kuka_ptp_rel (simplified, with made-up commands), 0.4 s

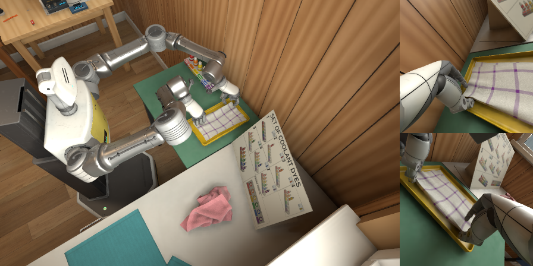R joints 114 27 -103 112 91 -91 157, 579 -2 31, 0 -1 -100, 57 -82 1, 19, tips 15 26 134, 16 75 136, 7 47 77, -11 44 71. L joints 87 43 -78 68 -97 52 -158, 768 64 30, 1 0 -100, -90 43 -1, 18, tips 15 -26 134, 16 -76 135, 7 -46 80, -11 -44 71. Torso joints 505. Base. Camera 444 -666 1154, 10 46 -88, 98 -22 0

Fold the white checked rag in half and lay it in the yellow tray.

R: PTP_REL {A1 1.80, A2 1.45, A3 1.06, A4 0.22, A5 1.77, A6 -0.80, A7 -1.55}
R: GRIP(19.2)
R: SET_thumb({thumb_x -0.5, thumb_y -2.1, thumb_z 0.0})
R: SET_middle({middle_x 0.1, middle_y -0.1, middle_z 2.1})
L: PTP_REL {A1 1.58, A2 0.26, A3 0.65, A4 -0.28, A5 1.14, A6 1.73, A7 -0.53}
L: GRIP(20.9)
L: SET_thumb({thumb_x -0.7, thumb_y 2.4, thumb_z -0.1})
L: SET_index({index_x 0.3, index_y -3.3, index_z -0.1})
